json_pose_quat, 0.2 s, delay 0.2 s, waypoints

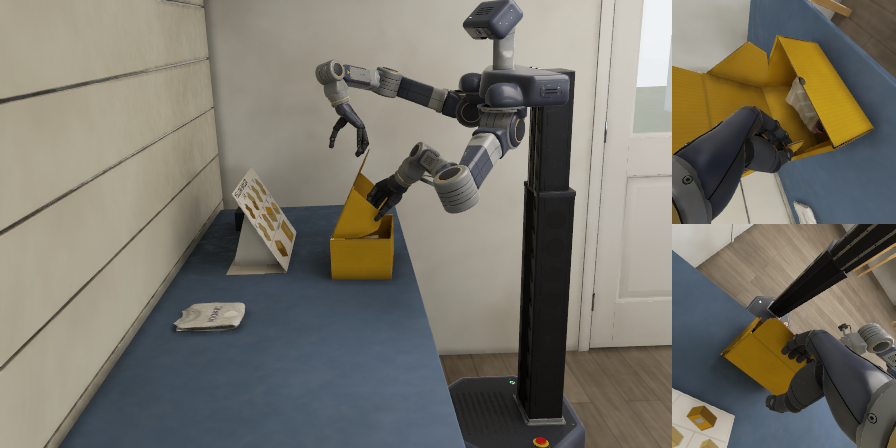R 505 -59 373, 34 6 -94, -94 0 -34, 70, tips 14 5 124, 21 89 125, 4 89 125, -13 90 122, -27 89 109. L 418 97 189, 59 28 -76, -22 96 18, 0, tips 14 -40 124, 21 -55 125, 4 -56 125, -12 -55 121, -27 -54 109. Base. Camera 497 1956 728, 2 -96 -29, -100 -1 -4
{"right": {"position": [0.505, -0.059, 0.373], "rotation": [0.144, -0.700, 0.692, -0.100], "gripper": 0.070, "thumb": [0.014, 0.005, 0.124], "index": [0.021, 0.089, 0.125], "middle": [0.004, 0.089, 0.125], "ring": [-0.013, 0.090, 0.122], "little": [-0.027, 0.089, 0.109]}, "left": {"position": [0.418, 0.097, 0.189], "rotation": [0.326, -0.076, 0.934, 0.125], "gripper": 0.000, "thumb": [0.014, -0.040, 0.124], "index": [0.021, -0.055, 0.125], "middle": [0.004, -0.056, 0.125], "ring": [-0.012, -0.055, 0.121], "little": [-0.027, -0.054, 0.109]}, "base": [0.000, 0.000, 0.000]}

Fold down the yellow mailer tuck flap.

{"right": {"position": [0.495, -0.059, 0.393], "rotation": [0.142, -0.700, 0.693, -0.096], "gripper": 0.061, "thumb": [0.016, 0.011, 0.124], "index": [0.021, 0.084, 0.125], "middle": [0.004, 0.086, 0.125], "ring": [-0.013, 0.086, 0.122], "little": [-0.027, 0.087, 0.109]}, "left": {"position": [0.418, 0.096, 0.189], "rotation": [0.324, -0.075, 0.934, 0.126], "thumb": [0.015, -0.050, 0.120], "index": [0.021, -0.051, 0.124], "middle": [0.004, -0.055, 0.125], "ring": [-0.012, -0.053, 0.121]}}
